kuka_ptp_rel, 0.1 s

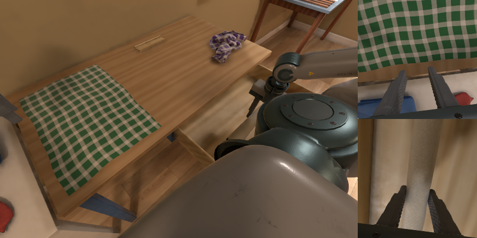R joints 72 119 -105 134 -106 62 -73, 188 -571 796, 0 0 -100, 100 1 0, 42. L joints 106 23 -106 86 -75 82 -30, 662 106 977, 0 0 -100, -100 -1 0, 44. Torso joints 655. Base. Head -43 54. Camera 107 -52 1369, 42 -40 -82, -68 -73 0

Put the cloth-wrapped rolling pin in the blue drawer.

R: PTP_REL {A1 -0.12, A2 0.31, A3 -1.27, A4 -0.08, A5 -0.94, A6 -1.02, A7 -0.09}
R: GRIP(32.7)
